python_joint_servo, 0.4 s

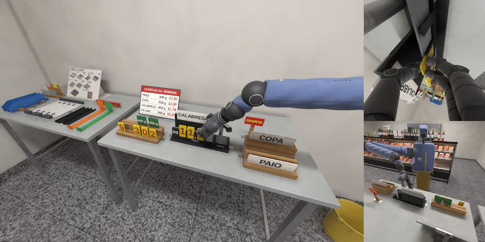R joints 110 48 -109 123 -47 -16 5, 784 -89 955, 52 40 -76, -83 46 -32, 0, tips 0 -12 177, 15 11 177, -15 11 177. Torso joints 575. Base. Head 2 32. Camera 145 -2 1413, 85 3 -53, 4 -100 0
arm.servo_j([1.913, 0.832, -1.894, 2.146, -0.812, -0.271, 0.081])
arm.gripper.move(0.000)
arm.move_thumb(0.000, -0.012, 0.177)
arm.move_index(0.015, 0.011, 0.177)
arm.move_middle(-0.015, 0.011, 0.177)
torso.move(0.575)
base.move(0.000, 0.000, 0.000)
head.move(0.036, 0.555)

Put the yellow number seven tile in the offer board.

arm.servo_j([1.912, 0.832, -1.894, 2.146, -0.811, -0.275, 0.080])
arm.gripper.move(0.004)
arm.move_thumb(0.000, -0.014, 0.177)
arm.move_index(0.015, 0.014, 0.177)
arm.move_middle(-0.015, 0.013, 0.178)
